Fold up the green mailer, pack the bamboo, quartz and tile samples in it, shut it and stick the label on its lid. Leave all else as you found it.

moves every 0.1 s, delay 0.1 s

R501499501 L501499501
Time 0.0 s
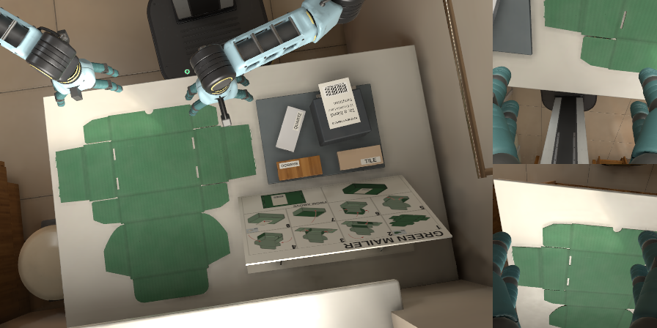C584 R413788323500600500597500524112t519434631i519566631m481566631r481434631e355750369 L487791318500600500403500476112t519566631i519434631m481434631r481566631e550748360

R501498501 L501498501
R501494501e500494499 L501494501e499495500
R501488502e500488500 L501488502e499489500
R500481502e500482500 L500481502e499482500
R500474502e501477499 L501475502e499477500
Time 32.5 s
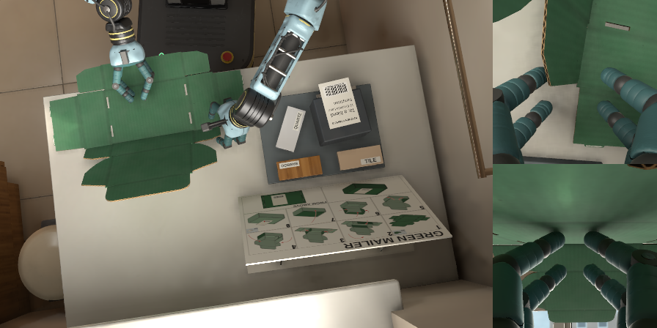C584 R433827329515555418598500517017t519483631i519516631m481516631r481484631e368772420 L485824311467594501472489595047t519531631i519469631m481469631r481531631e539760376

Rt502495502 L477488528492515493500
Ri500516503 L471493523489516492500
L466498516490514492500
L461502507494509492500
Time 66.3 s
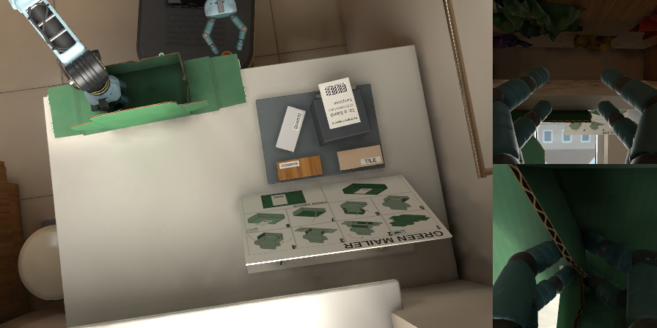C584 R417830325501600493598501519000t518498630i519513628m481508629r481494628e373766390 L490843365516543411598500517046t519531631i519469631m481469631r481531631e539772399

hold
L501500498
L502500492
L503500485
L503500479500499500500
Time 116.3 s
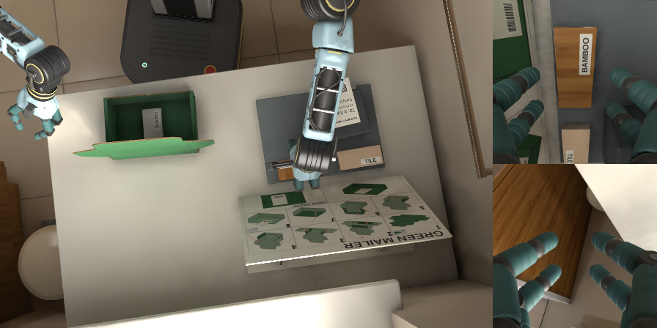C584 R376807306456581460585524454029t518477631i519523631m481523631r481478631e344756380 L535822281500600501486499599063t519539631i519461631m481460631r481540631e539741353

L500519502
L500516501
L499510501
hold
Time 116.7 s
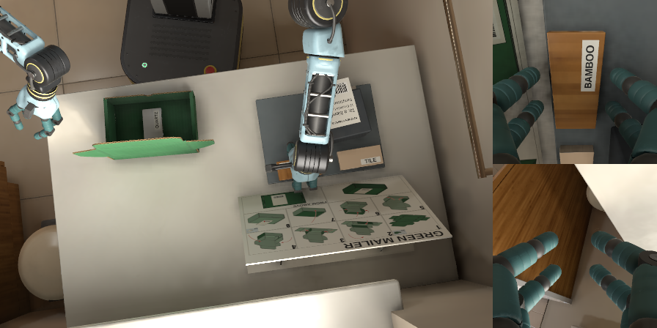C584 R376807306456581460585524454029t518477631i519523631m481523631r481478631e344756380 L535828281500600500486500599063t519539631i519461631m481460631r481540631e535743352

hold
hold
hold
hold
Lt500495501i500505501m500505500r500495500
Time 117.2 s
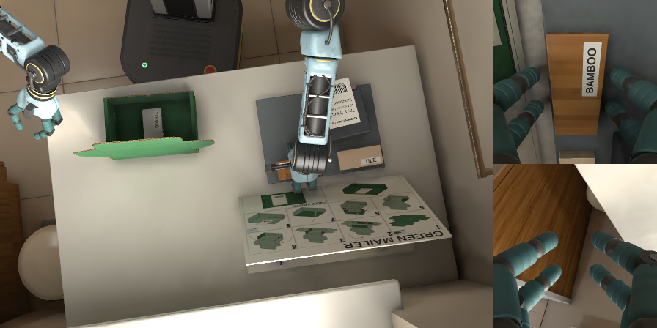C584 R376807306456581460585524454029t518477631i519523631m481523631r481478631e344756380 L535828281500600500486500599063t519539631i519461631m481460631r481540631e535743352

hold
Lt500495500i500505500m500505500r500495500
Lt500495500i500505500m500505500r500495500
Lt500495500i500505500m500505500r500495500
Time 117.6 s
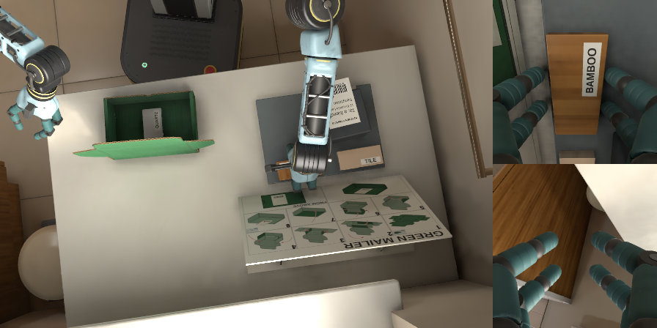C584 R376807306456581460585524454029t518477631i519523631m481523631r481478631e344756380 L535828281500600500486500599051t519533631i519466631m481466631r481534631e535743352

Lt500495500i500505500m500505500r500495500
Lt500495500i500505500m500505500r500495500
Lt500500499i500501500m500505500r500495500
Lt500496499i500507499m500507499r500494499
Lt500489498i500518496m500517496r500483496
Lt500482496i500527492m500526492r500474492
Lt500482495i500528491m500527491r500473491
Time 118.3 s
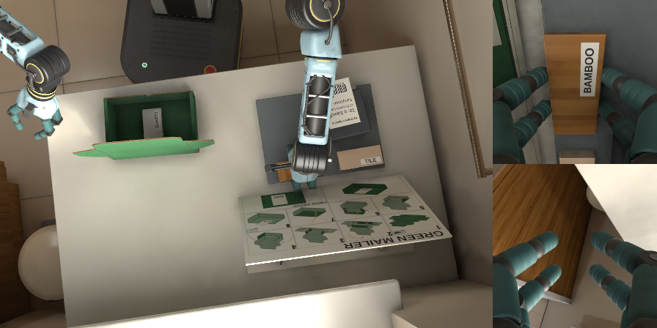C584 R376807306456581460585524454029t518477631i519523631m481523631r481478631e344756380 L535828281500600500486500599042t519528631i519470631m481471631r481529631e535743352

hold
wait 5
L499492502
L499478502
L499461502e521483506
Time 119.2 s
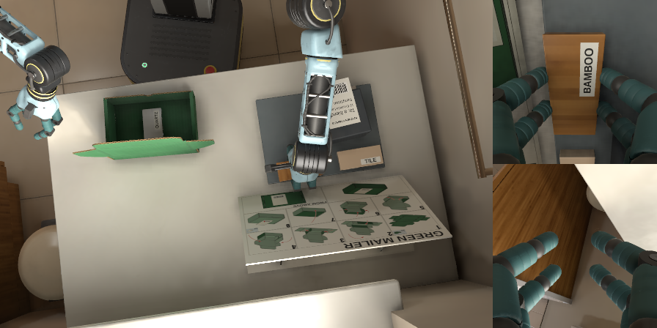C584 R376807306456581460585524454029t518477631i519523631m481523631r481478631e344756380 L535826281500600500486500599042t519528631i519470631m481471631r481529631e537742353

L499447503
L497444506500502500500
L493450510501505500500
L488464514501511500500
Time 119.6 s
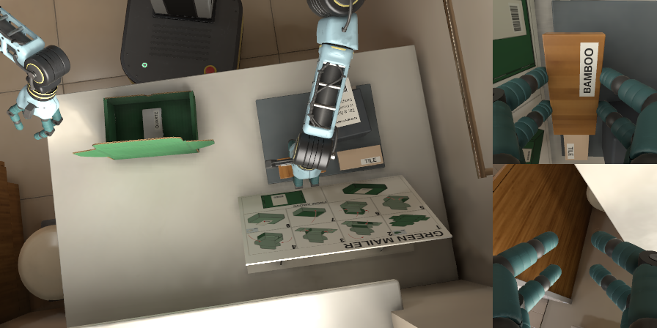C584 R376807306456581460585524454029t518477631i519523631m481523631r481478631e344756380 L534809282501600499488501599042t519528631i519470631m481471631r481529631e546735357

L482479517501516501500
L478490519501521501500
L475496521501523501500
L475498522501523500500
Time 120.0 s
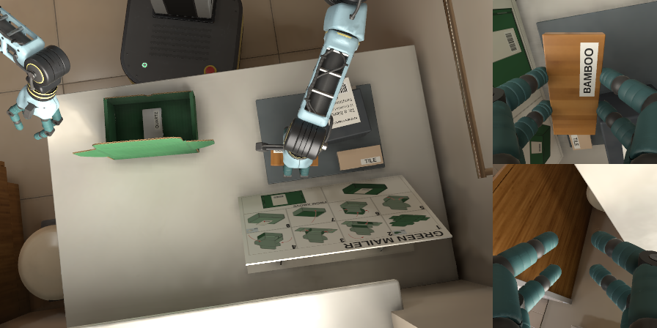C584 R376807306456581460585524454029t518477631i519523631m481523631r481478631e344756380 L528803288500600500510500600042t519528631i519470631m481471631r481529631e550733360

L474499522500523500500
L475499522500523500500
L475500522501524500500
L475499521501523500500
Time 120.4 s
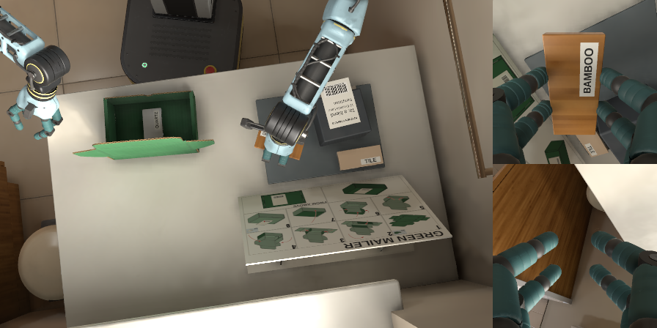C584 R376807306456581460585524454029t518477631i519523631m481523631r481478631e344756380 L519803295501600499537500593042t519528631i519470631m481471631r481529631e552733363

L475499521501523500500
L474499521501523501500
L474499522501523501500
L475499522500523501500
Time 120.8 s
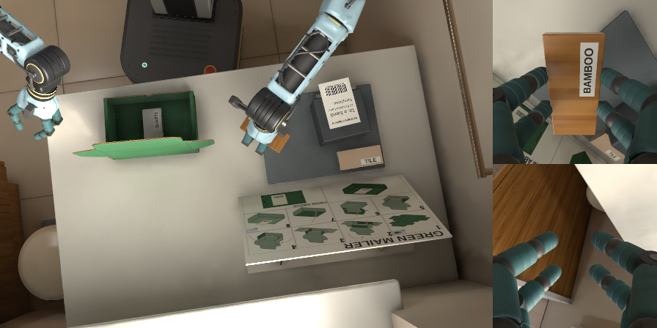C584 R376807306456581460585524454029t518477631i519523631m481523631r481478631e344756380 L510803302500600500561500579042t519528631i519470631m481471631r481529631e553733364

L475499521500523500500
L475499521500523500500
L475499521501523500500e497500496
L475500521501523500500
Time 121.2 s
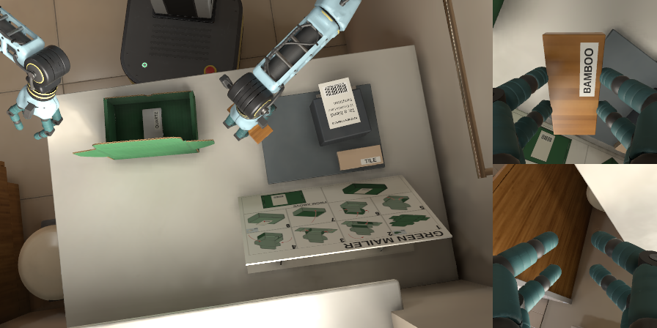C584 R376807306456581460585524454029t518477631i519523631m481523631r481478631e344756380 L502803309501600500580500559042t519528631i519470631m481471631r481529631e553733365

L475499521500523500500
L473500520500523500500
L471499518500523500500
L466500514501521500500
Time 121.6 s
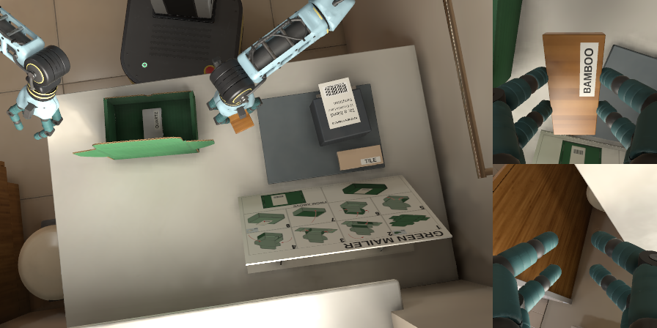C584 R376807306456581460585524454029t518477631i519523631m481523631r481478631e344756380 L492803317501600500595499532042t519528631i519470631m481471631r481529631e552734363

L459499508501516501500
L450500500500511501500
L443500494500508500500
L437500490500507500500
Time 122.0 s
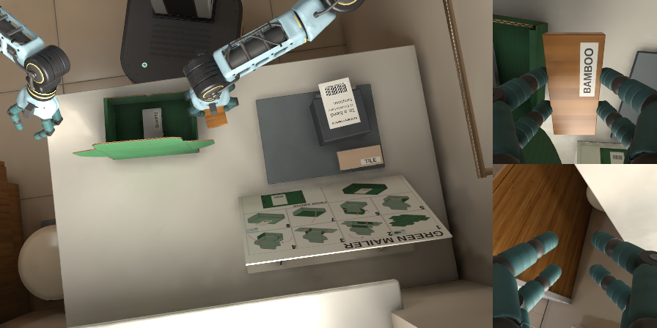C584 R376807306456581460585524454029t518477631i519523631m481523631r481478631e344756380 L477804317500600500598500519042t519528631i519470631m481471631r481529631e542740356

L435500488500506500500
L434500487500505501500
L434500487499505501500e440505475
L442507486499505501500
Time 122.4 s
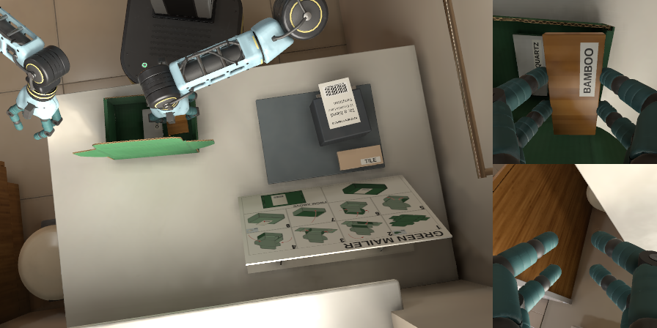C584 R376807306456581460585524454029t518477631i519523631m481523631r481478631e344756380 L454804312500600501599499512042t519528631i519470631m481471631r481529631e523744346

L457521485
L475526488499502500500
L489519493
hold
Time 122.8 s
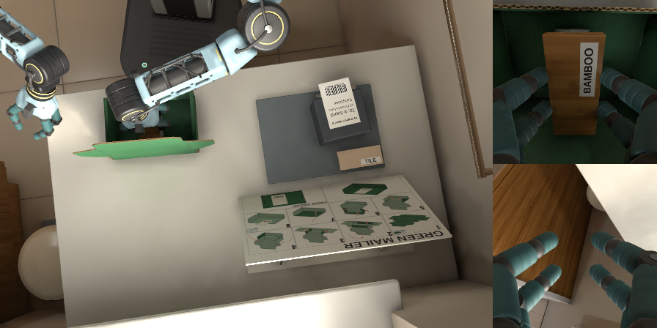C584 R376807306456581460585524454029t518477631i519523631m481523631r481478631e344756380 L442811308501600501600499509042t519528631i519470631m481471631r481529631e509746343

hold
hold
hold
hold
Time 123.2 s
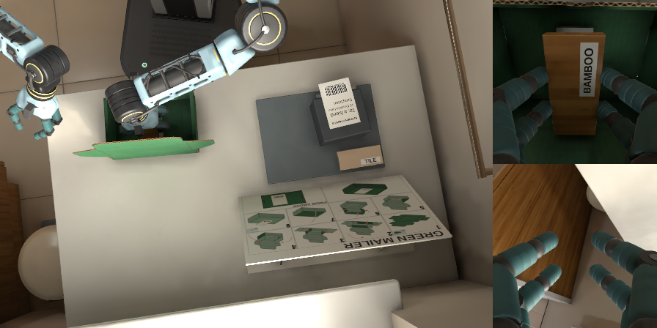C584 R376807306456581460585524454029t518477631i519523631m481523631r481478631e344756380 L443811307500600500600500509042t519528631i519470631m481471631r481529631e509746343

hold
L502500500
hold
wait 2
L500519500
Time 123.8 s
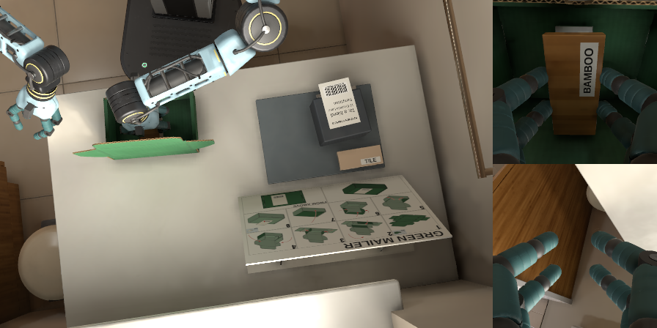C584 R376807306456581460585524454029t518477631i519523631m481523631r481478631e344756380 L443812307500600500600500509042t519528631i519470631m481471631r481529631e509746343

L501536499
L501541499
L501532500
L500522500
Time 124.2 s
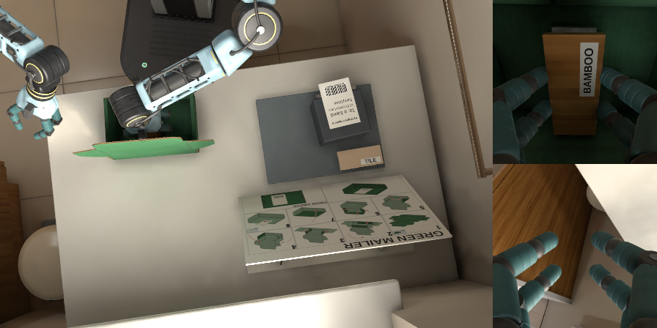C584 R376807306456581460585524454029t518477631i519523631m481523631r481478631e344756380 L443822307501600501600499509042t519528631i519470631m481471631r481529631e506750345

L500515501
L501508501
L501503501
hold
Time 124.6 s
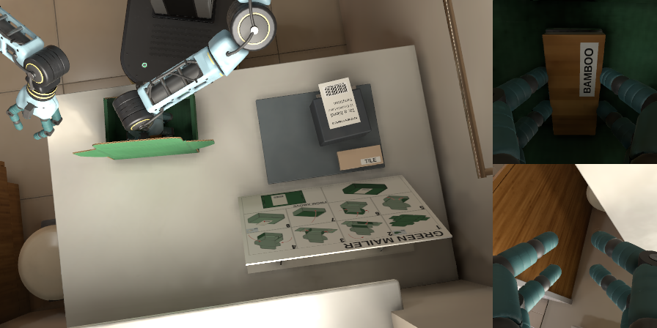C584 R376807306456581460585524454029t518477631i519523631m481523631r481478631e344756380 L443827307500600500600499509042t519528631i519470631m481471631r481529631e505751346

hold
Lt500492499i500515497m500514497r500487497
Lt500499500i500499500m500499500r500499500
Lt500502500i500498500m500498500r500502500
Lt500504500i500496500m500496500r500504500
Lt500510500i500491500m500491500r500510500
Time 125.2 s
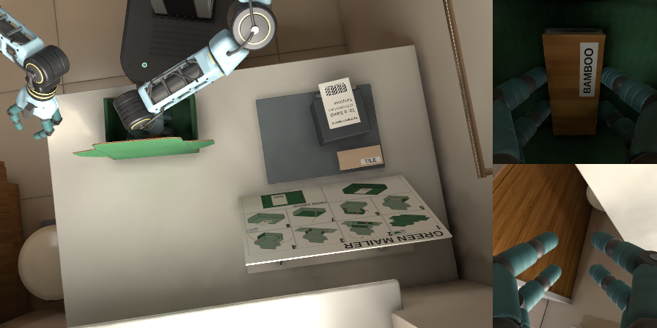C584 R376807306456581460585524454029t518477631i519523631m481523631r481478631e344756380 L443827307500600500600500509047t519530631i519468631m481468631r481531631e505751346

Lt500509500
Li500495500m500495500r500506500
Lt500502500r500502500
hold
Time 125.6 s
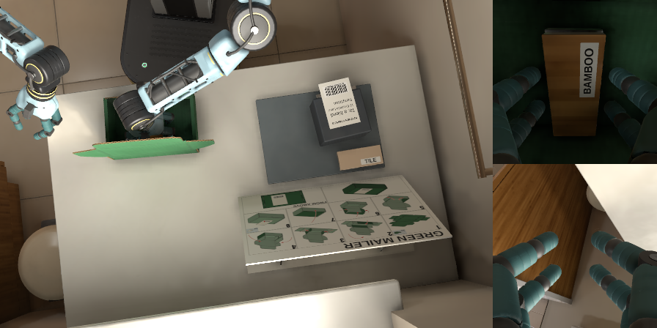C584 R376807306456581460585524454029t518477631i519523631m481523631r481478631e344756380 L443828307500600500600500509063t519540631i519461631m481461631r481539631e505751346

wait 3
L500495501
L500486501
L500473502
L501462503
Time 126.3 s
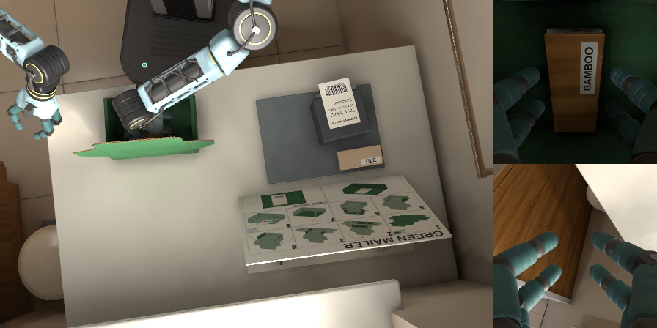C584 R376807306456581460585524454029t518477631i519523631m481523631r481478631e344756380 L443822307500600500600500509063t519540631i519461631m481461631r481539631e506750346

L500454505
L500451507e512483490
L500458506
L501474504
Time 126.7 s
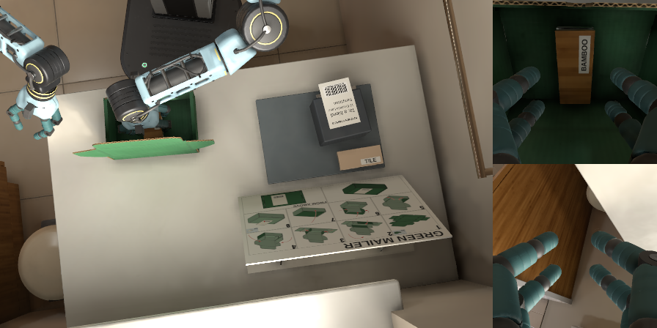C584 R376807306456581460585524454029t518477631i519523631m481523631r481478631e344756380 L443808308500600499600500509063t519540631i519461631m481461631r481539631e511745343

hold
hold
hold
hold
L522499507500499500500t500512500i500488500m500488500r500512500
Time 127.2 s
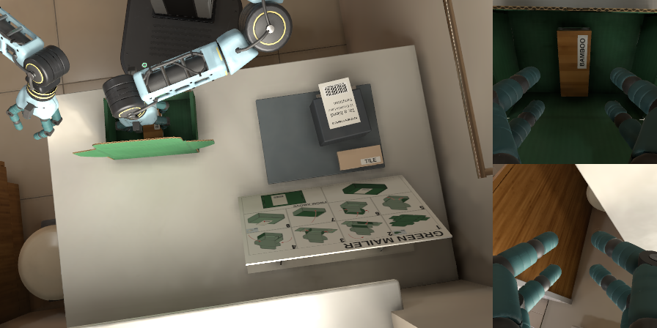C584 R376807306456581460585524454029t518477631i519523631m481523631r481478631e344756380 L443805308500600500600500509063t519540631i519461631m481461631r481539631e511744342

L543498512500497500500t500524500i500476500m500476500r500524500
L560497515500495500500t500522500i500476499m500475499r500525499
L565497516500494500500t500514499i500484499r500516499
L565497516500494500500m500492499
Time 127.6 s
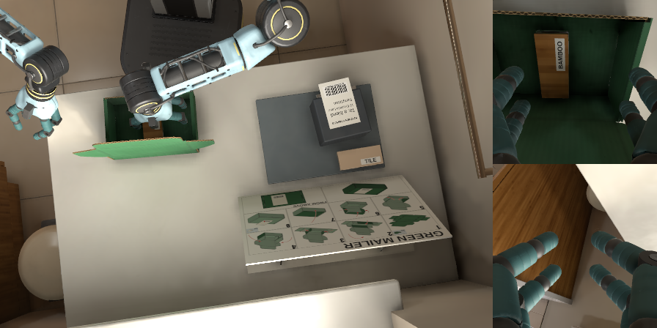C584 R376807306456581460585524454029t518477631i519523631m481523631r481478631e344756380 L457805312500600500599500513108t519563631i519439632m481439632r481562631e527743348

L565497516500495500500t500502500
L564497514501495500500r500501500
L564498512501495499500
L564498506500496499500
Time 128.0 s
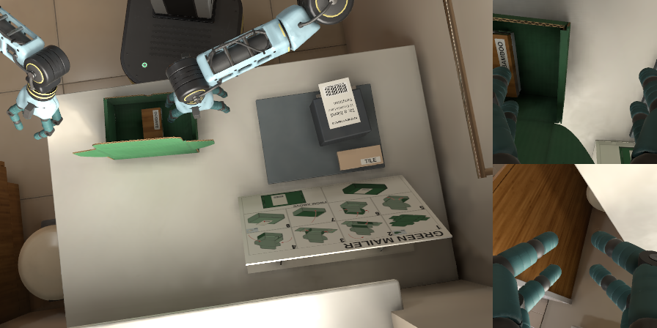C584 R376807306456581460585524454029t518477631i519523631m481523631r481478631e344756380 L481804317500600499598501520112t519566631i519434631m481433631r481566631e546738358

L564498499499498499500
L563499491498499499500
L562499486498500499500
L562500482497501499500
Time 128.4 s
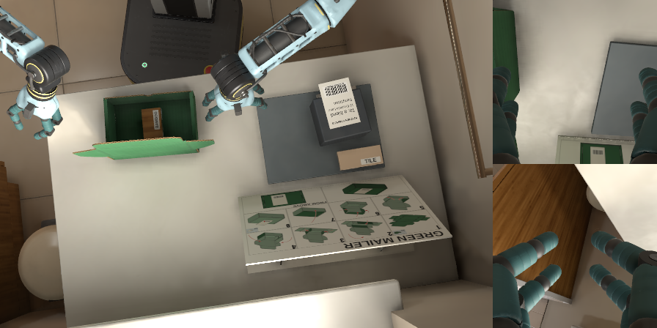C584 R376807306456581460585524454029t518477631i519523631m481523631r481478631e344756380 L501804316500600498598500521112t519566631i519434631m481433631r481566631e556731368

L562500481497502499500
L562500480497502498500
L562500481497501499500
L562499480497501499500
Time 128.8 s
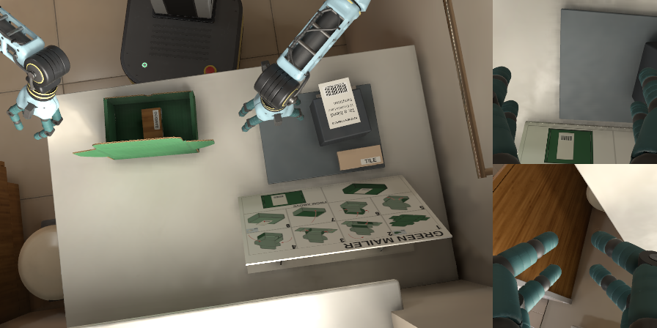C584 R376807306456581460585524454029t518477631i519523631m481523631r481478631e344756380 L522804308501600495598500519112t519566631i519434631m481433631r481566631e561726374

L562499480496501499500
L561499480496501498500
L561500481496501498500e501495500
L561500481497501499500
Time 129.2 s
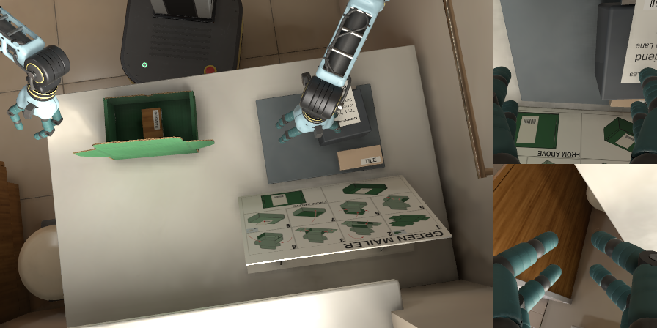C584 R376807306456581460585524454029t518477631i519523631m481523631r481478631e344756380 L544804301501600491598501518112t519566631i519434631m481433631r481566631e562723376

L561499480497501499500
L561499480497501499500
L557500482496501498500
L540500488497501498500
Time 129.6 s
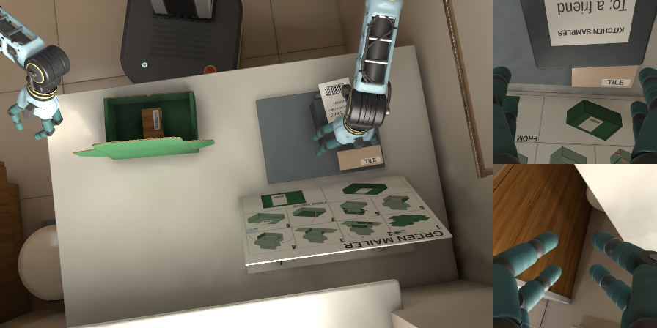C584 R376807306456581460585524454029t518477631i519523631m481523631r481478631e344756380 L565804294501599488599501517112t519566631i519434631m481433631r481566631e560725372

L520499494
hold
hold
hold
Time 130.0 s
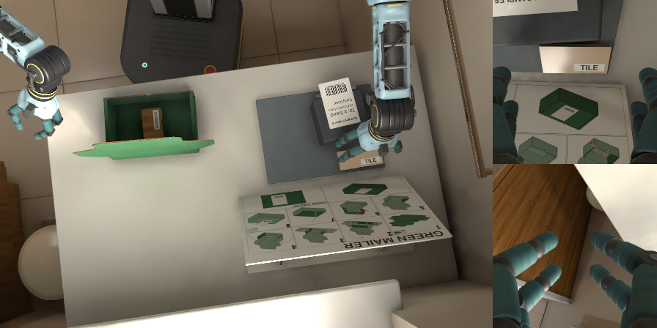C584 R376807306456581460585524454029t518477631i519523631m481523631r481478631e344756380 L573804291502599486599500516112t519566631i519434631m481433631r481566631e560726371

hold
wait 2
L498499501
hold
hold
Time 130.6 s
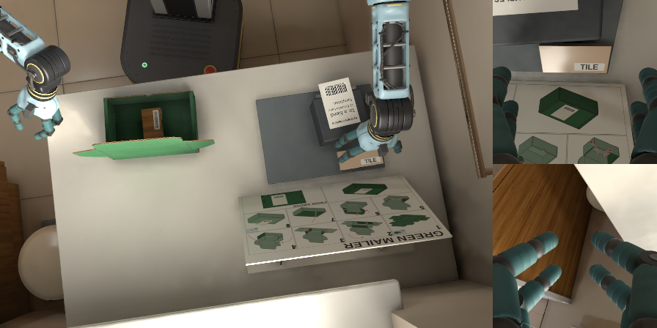C584 R376807306456581460585524454029t518477631i519523631m481523631r481478631e344756380 L573804291502599486599500516112t519566631i519434631m481433631r481566631e560726371

hold
L500516494
L501533488
L501547488
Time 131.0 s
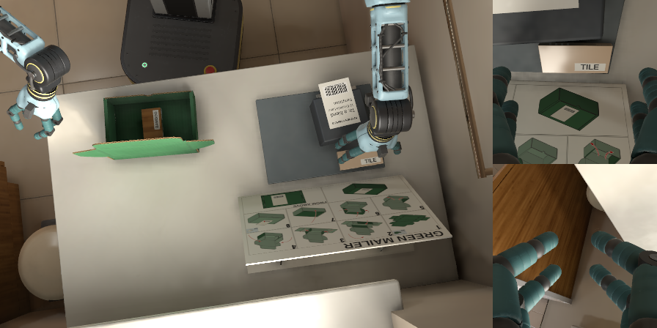C584 R376807306456581460585524454029t518477631i519523631m481523631r481478631e344756380 L573809289502599486599500516112t519566631i519434631m481433631r481566631e557729368

L500548493
L500539499
L499528502
L499520502
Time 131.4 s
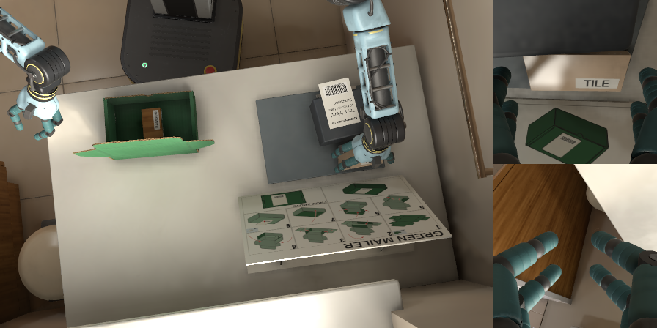C584 R376807306456581460585524454029t518477631i519523631m481523631r481478631e344756380 L573823287502599487599500516112t519566631i519434631m481433631r481566631e549737361

L499516502
L499510501
hold
hold
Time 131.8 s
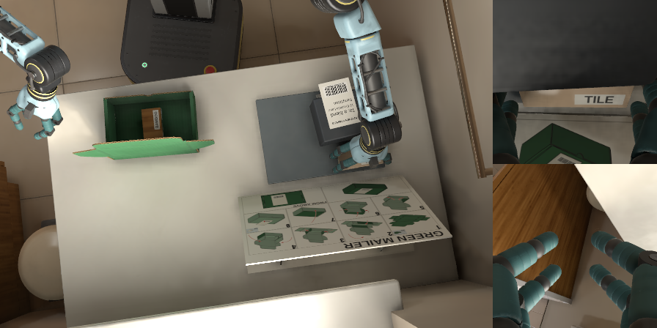C584 R376807306456581460585524454029t518477631i519523631m481523631r481478631e344756380 L573828287502599486599500516112t519566631i519434631m481433631r481566631e545740358

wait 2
L499499502
L499499502
L499499503
hold
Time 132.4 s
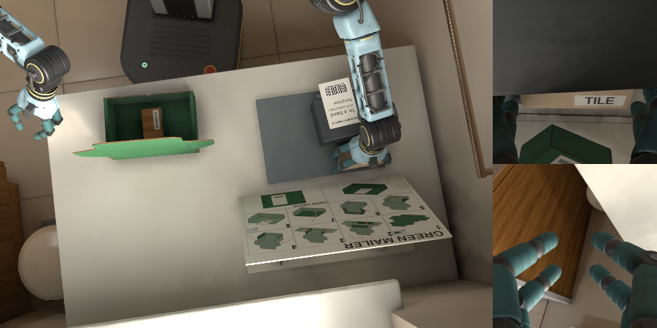C584 R376807306456581460585524454029t518477631i519523631m481523631r481478631e344756380 L573828287502599486599500516112t519566631i519434631m481433631r481566631e545739359

hold
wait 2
Lt500495500i500505500m500505500r500495500
hold
Lt500496500m500505500r500495500
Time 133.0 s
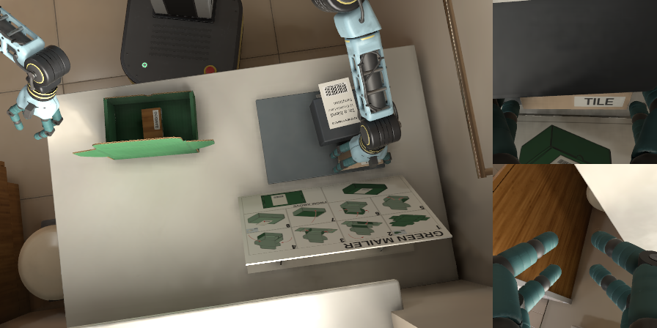C584 R376807306456581460585524454029t518477631i519523631m481523631r481478631e344756380 L573828288502599486599500516110t519563631i519437631m481437631r481563631e546739359

Lt500502500i500501500m500505500r500495500
Lt500496501i500506502m500505502r500495502
Lt500488503i500517504m500516504r500484504
Lt500480503i500529504m500528504r500472504
Lt500480503i500532503m500532503r500468503
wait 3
Lt500481503
hold
hold
L499491501
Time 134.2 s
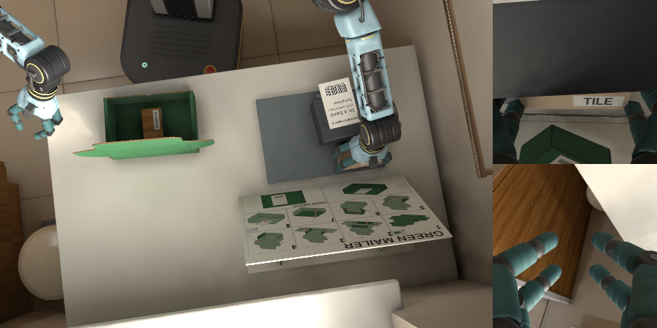C584 R376807306456581460585524454029t518477631i519523631m481523631r481478631e344756380 L573828288503599486599500516105t519560631i519439632m481440632r481560632e546739359

L499477501
L498460502
L498446505e529470520
L492443508
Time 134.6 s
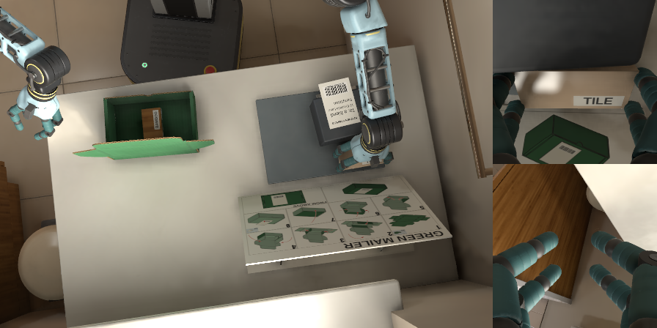C584 R376807306456581460585524454029t518477631i519523631m481523631r481478631e344756380 L573820287503599486599499516105t519560632i519439632m481440632r481560632e553733364

L482449511501500501500
L468463515
L454478518502499501500
L444489521503499501500
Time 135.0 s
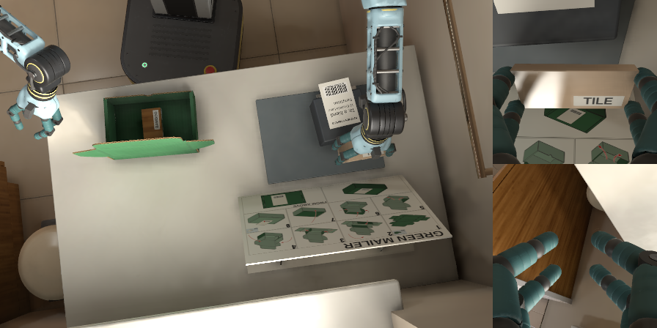C584 R376807306456581460585524454029t518477631i519523631m481523631r481478631e344756380 L567804291503599487599499516105t519560632i519439632m481440632r481560632e560725372

L438496524504499502500
L436498525504499502500
L436499525504498501500
L435499524503498501500
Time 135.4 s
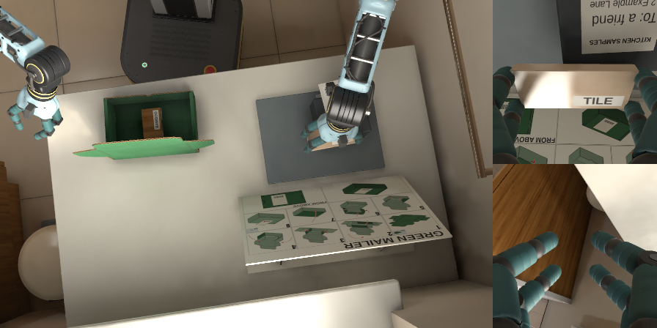C584 R376807306456581460585524454029t518477631i519523631m481523631r481478631e344756380 L546803299502600490598499518105t519560632i519439632m481440632r481560632e562723375

L435499525503499501500
L435499525503499502500
L435499525504499502500e492509487
L435499525
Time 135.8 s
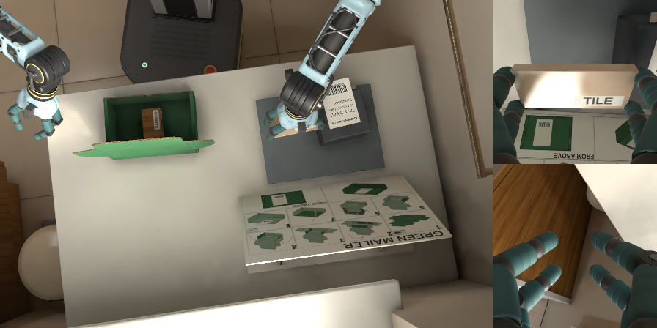C584 R376807306456581460585524454029t518477631i519523631m481523631r481478631e344756380 L524803307502600494598499520105t519560632i519439632m481440632r481560632e560726373

L435499524503499501500
L435499523503499501500
L436500521504498501500
L436499516502499501500
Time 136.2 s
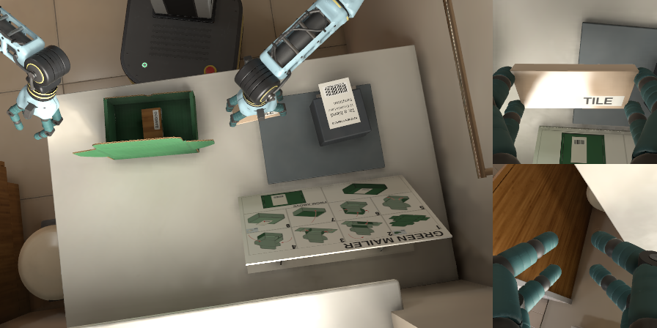C584 R376807306456581460585524454029t518477631i519523631m481523631r481478631e344756380 L502803315501600497598500521105t519560632i519439632m481440632r481560632e555731366

L435499510500501501500
L434499502497504500500
L434499496496505500500e457519468
L434499491495506500500e452516468
